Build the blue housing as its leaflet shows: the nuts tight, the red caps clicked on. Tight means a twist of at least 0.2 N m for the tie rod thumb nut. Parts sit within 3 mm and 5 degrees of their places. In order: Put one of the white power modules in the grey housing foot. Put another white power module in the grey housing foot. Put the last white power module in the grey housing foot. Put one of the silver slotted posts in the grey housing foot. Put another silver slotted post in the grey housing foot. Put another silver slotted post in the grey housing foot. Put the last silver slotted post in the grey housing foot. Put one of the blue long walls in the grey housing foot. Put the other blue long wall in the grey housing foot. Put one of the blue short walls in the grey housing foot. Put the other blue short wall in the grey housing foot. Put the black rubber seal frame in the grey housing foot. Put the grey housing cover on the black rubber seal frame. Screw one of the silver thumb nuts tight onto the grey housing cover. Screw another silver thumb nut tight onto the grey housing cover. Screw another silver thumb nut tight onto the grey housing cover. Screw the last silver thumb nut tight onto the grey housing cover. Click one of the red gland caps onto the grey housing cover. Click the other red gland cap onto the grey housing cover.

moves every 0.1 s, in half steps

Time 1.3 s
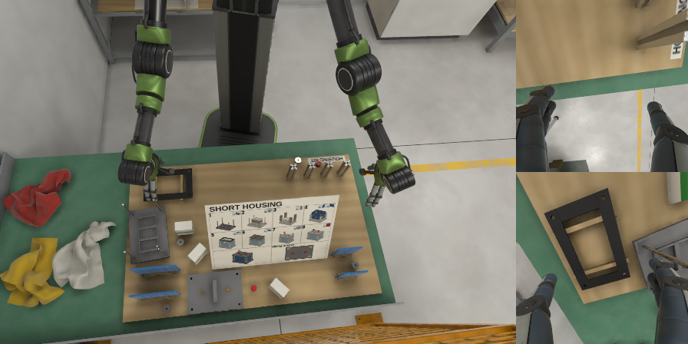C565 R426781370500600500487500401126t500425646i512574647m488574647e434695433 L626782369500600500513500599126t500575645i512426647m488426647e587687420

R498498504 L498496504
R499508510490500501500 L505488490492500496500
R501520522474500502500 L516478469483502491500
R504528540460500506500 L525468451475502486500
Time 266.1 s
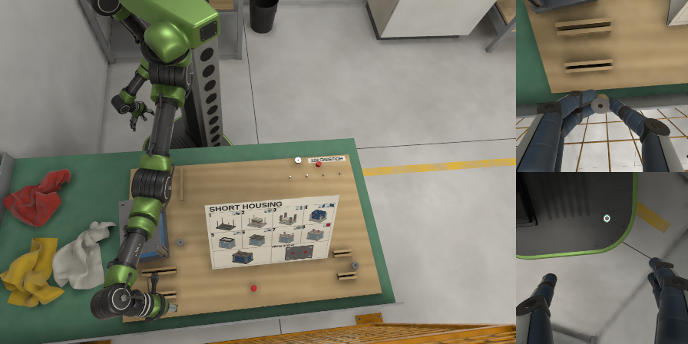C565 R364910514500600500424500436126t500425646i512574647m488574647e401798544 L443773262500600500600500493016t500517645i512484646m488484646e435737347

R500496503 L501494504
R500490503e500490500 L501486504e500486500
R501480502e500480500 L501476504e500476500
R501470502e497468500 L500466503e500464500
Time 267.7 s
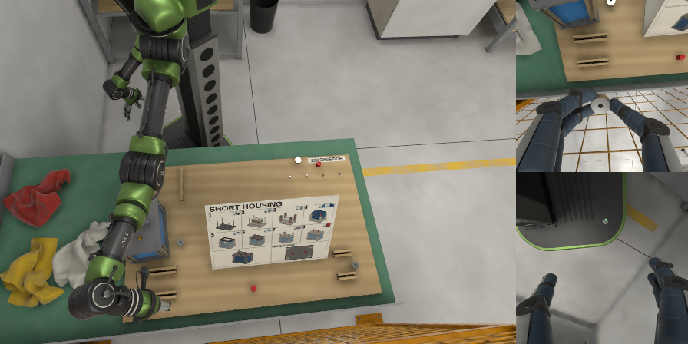C565 R364880514500600500423500436126t500425646i512574647m488574647e402771545 L444743262500600500600500493016t500517645i512484646m488484646e435709347

R501446502e498448501 L500444503e499444498
R501448502e498448501 L500446503e499444498
R501448502e497448500 L500446503e500444500
R500448503e499448498 L501444504e500444500
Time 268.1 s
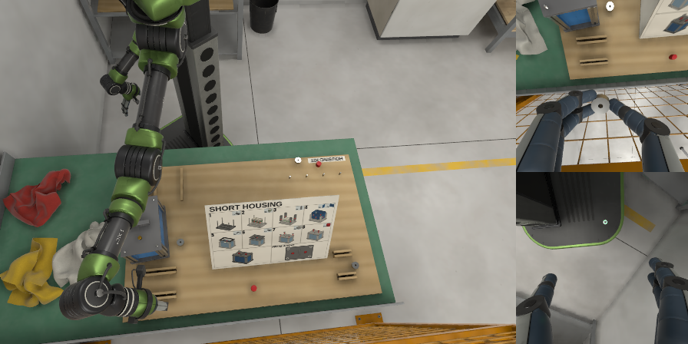C565 R365871514500600500424500436126t500425646i512574647m488574647e402762545 L443734262500600500600500493016t500517645i512484646m488484646e435700347

R498448501e499448498 L501444504e500446500
R498446501e500448500 L501442504e500444500
R498448501e497448500 L501446504e500444500
R501448502e498446501 L501444504i500507498m500509497e500444500
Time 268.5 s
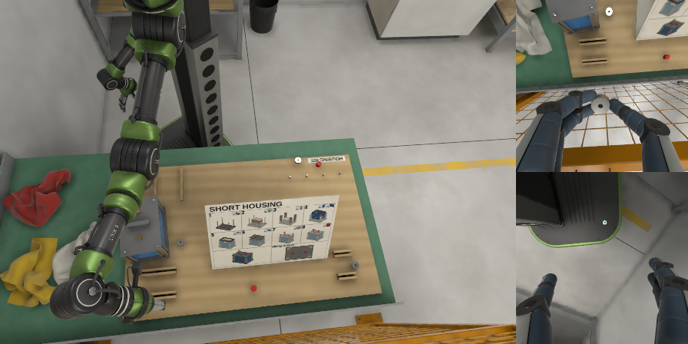C565 R364863514500600500424500436126t500425646i512574647m488574647e402752545 L444726262500600500600500493016t500517645i512484646m488484646e435691347

R501446502e498446501 L501444504e500444500
R500446503e500446500 L501442504e499442498
R500446503e500446500 L499442506e499442498
R500448503e499446498 L498444504e499442498
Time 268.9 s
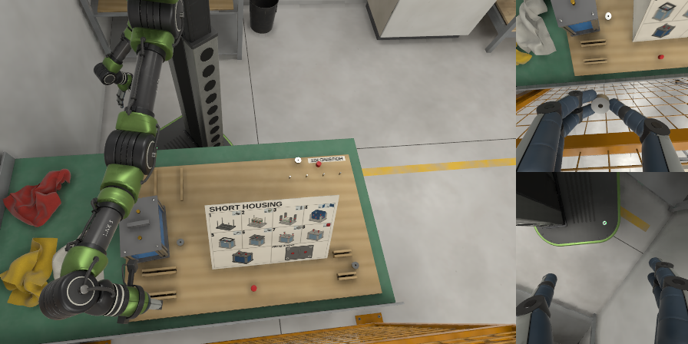C565 R364854514500600500423500436126t500425646i512574647m488574647e402743545 L444716262500600500600500493016t500517645i512484646m488484646e435681347

R501446502e498446501 L498444504e499442498
R500446503e498446501 L500444503e499442498
R500446503e498448501 L501444504e500444500
R500448503e500448500 L501444504e500444500
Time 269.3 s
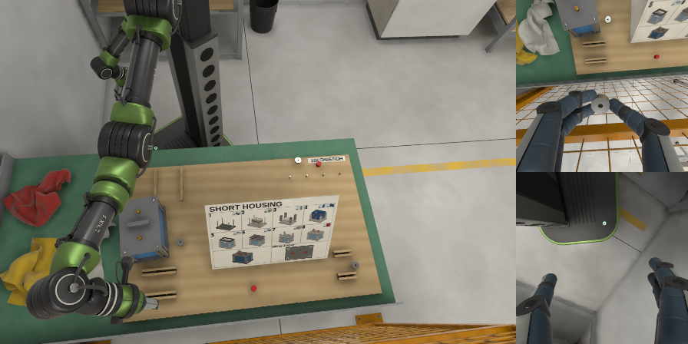C565 R364843514500600500424500436126t500425646i512574647m488574647e402734545 L443706262500600500600500493016t500517645i512484646m488484646e435672347

R501446502e498448501 L501444504e500444500
R501446502e498448501 L501442504e499442498
R500450503e497448500 L501446504e500444500
R500458503e493450495 L501454504e500448500
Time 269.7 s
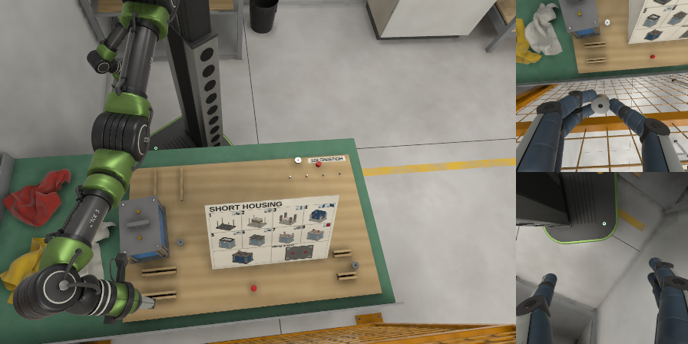C565 R365834514500600500424500436126t500425646i512574647m488574647e402724545 L443697262500600500600500493016t500517645i512484646m488484646e435663347

R498468501e492458494 L501464504e500458500
R498476501e495472497 L501474504e500470500
Re497486500
hold
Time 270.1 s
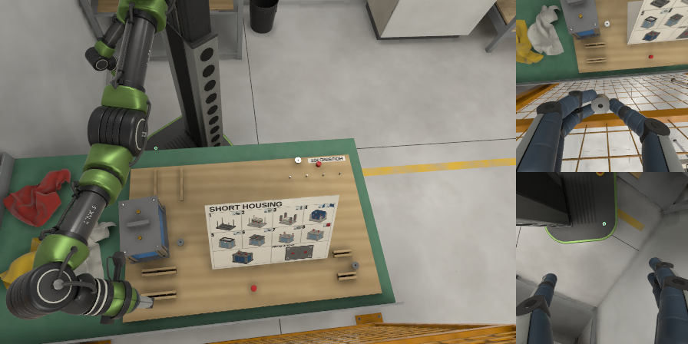C565 R364831514500600500424500436126t500425646i512574647m488574647e401719544 L444693262500600500600500493016t500517645i512484646m488484646e435657347

hold
hold
L485520523500502500500
L469546544500504500500
L454574563500506500500
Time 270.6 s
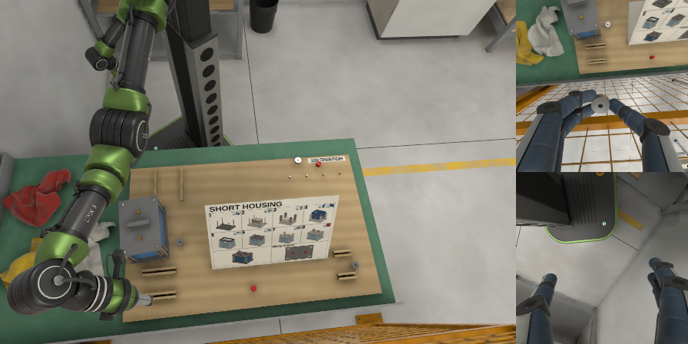C565 R364831514500600500424500436126t500425646i512574647m488574647e402719544 L442695263500600500600500492016t500517645i512484646m488484646e434663349

L447586571500506500500
L445592575500508500500
L444594577500508500500
L445594575500508500500
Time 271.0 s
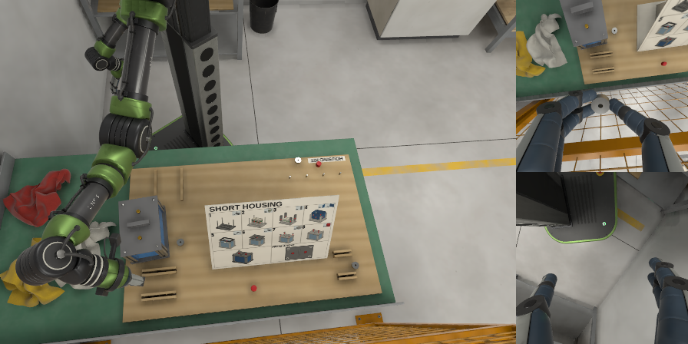C565 R364831514500600500423500436126t500425646i512574647m488574647e402719544 L432712276500600499599500487016t500517645i512484646m488484646e430683360

L445594575500506500500
L443594575500506500500
L444592577
L444590577
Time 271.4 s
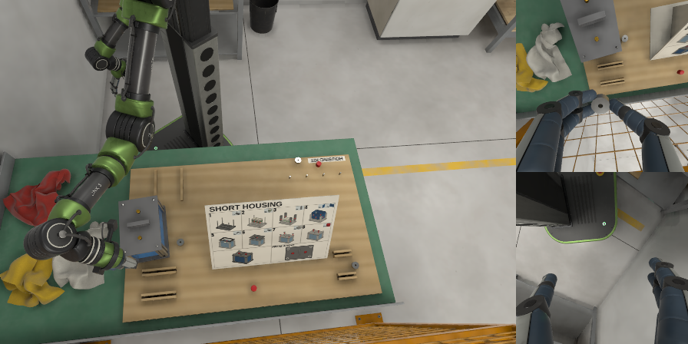C565 R364831514500600500424500436126t500425646i512574647m488574647e401719544 L422729289500600499599500484016t500517645i512484646m488484646e427697372

L447588574t500492498m500510496
L453584566503500500500
L461580557503498500500
L473570540
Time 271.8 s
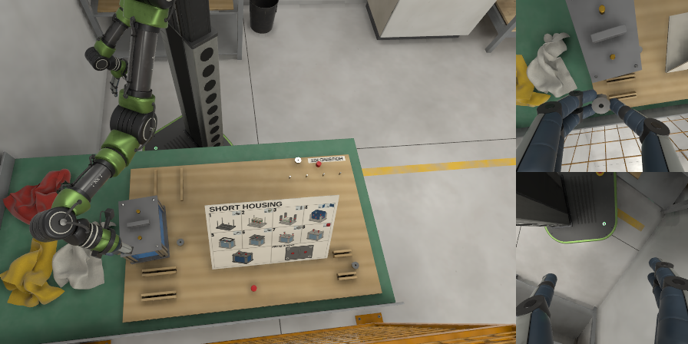C565 R364831514500600500424500436126t500425646i512574647m488574647e401719544 L414744300500600500599500484016t500518645i512484646m488485646e425706383

L485560525
L494542512
L498526507
L500514503
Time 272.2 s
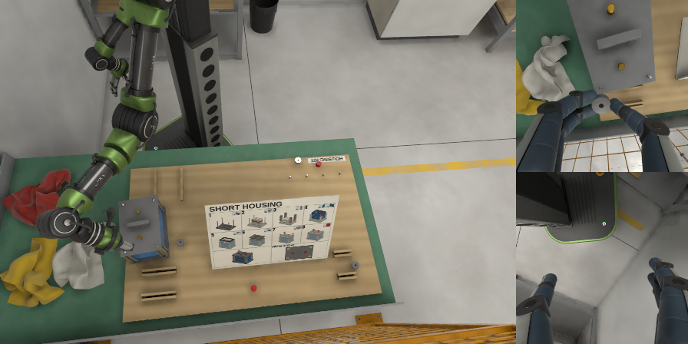C565 R364831514500600500424500436126t500425646i512574647m488574647e401719544 L412753303500600500599500484016t500518645i512484646m488485646e425708386

hold
L501504502
hold
hold
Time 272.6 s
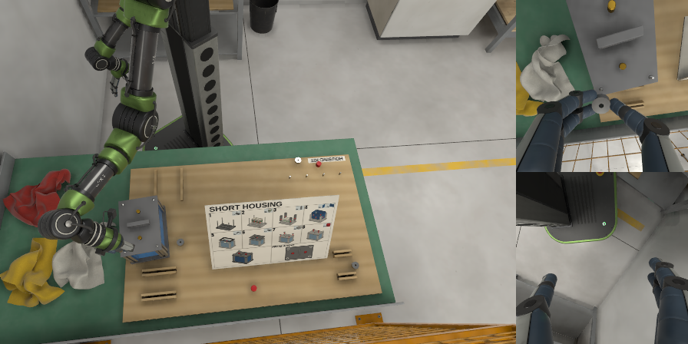C565 R364831514500600500424500436126t500425646i512574647m488574647e401719544 L412755303500600500599500484016t500518645i512484646m488485646e425708386

hold
L501516504
L499532506498500501500
L499542506
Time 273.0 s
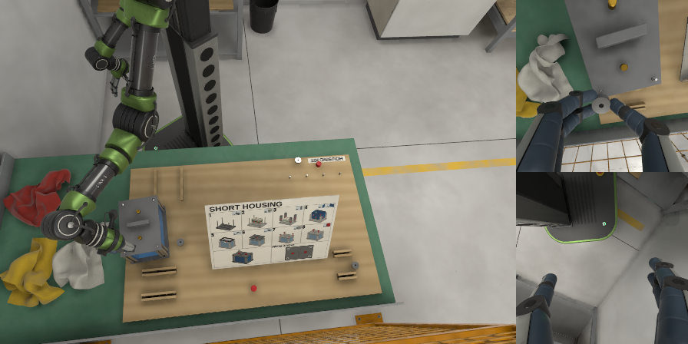C565 R364831514500600500424500436126t500425646i512574647m488574647e401719544 L412758303500600500599500484016t500518645i512484646m488485646e425708386

L500538503
L500528503
L500520503
L500512503t500490496i500506498m500508497
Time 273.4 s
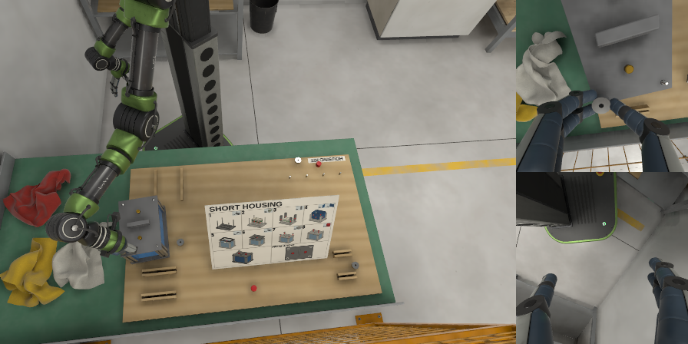C565 R364831514500600500424500436126t500425646i512574647m488574647e401719544 L411764303500600500599500484016t500518645i512484646m488485646e425709387

L500508503
L501506502
L501506502
hold
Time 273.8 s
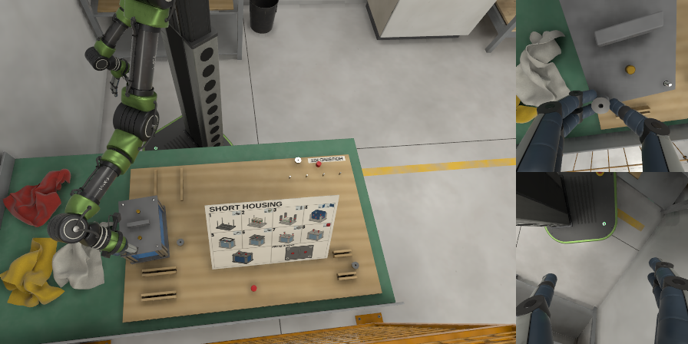C565 R364831514500600500424500436126t500425646i512574647m488574647e401719544 L412765303500600500599500484016t500517645i512484646m488485646e425708387

L500504503
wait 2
L501498504t500493498i500504499m500507498
L504496502t500498499i500501499m500502499
L511496501t500501500i500499500m500499500
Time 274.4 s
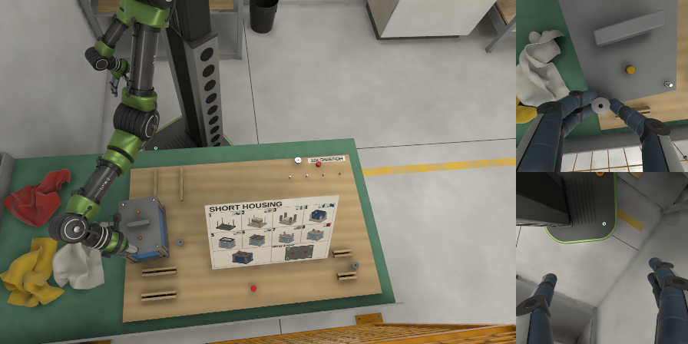C565 R364831514500600500424500436126t500425646i512574647m488574647e401719544 L412765303500600500599500484017t500518645i512483646m488484646e426709387

L519496505t500502500i500498500m500498500
L523496528t500504500i500497500m500498500
L518498550t500504500m500498499
L494498546
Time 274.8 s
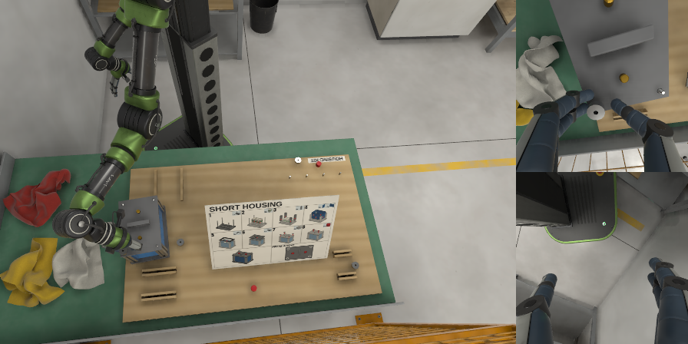C565 R364831514500600500423500436126t500425646i512574647m488574647e402719544 L414765306499600500599501484027t500521645i512480646m488475648e427711390

L468498518i500499500m500506498
L459498466
L470500429t500501500i500498500m500501500
L501500422m500499500
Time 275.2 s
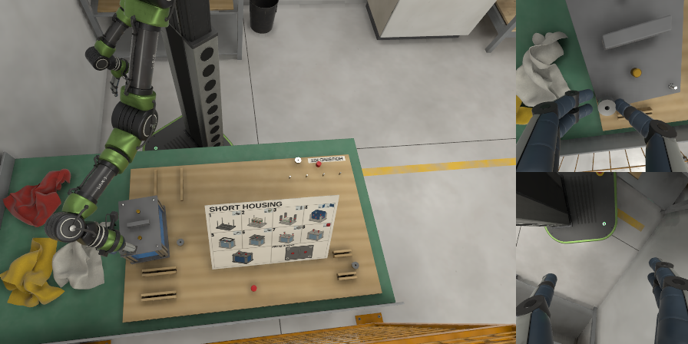C565 R364831514500600500424500435126t500425646i512574647m488574647e401719544 L409765302500600500599500485030t500526646i512479646m488480646e424708387

L527498442m500498501
L536498494
L528496544
L519496577
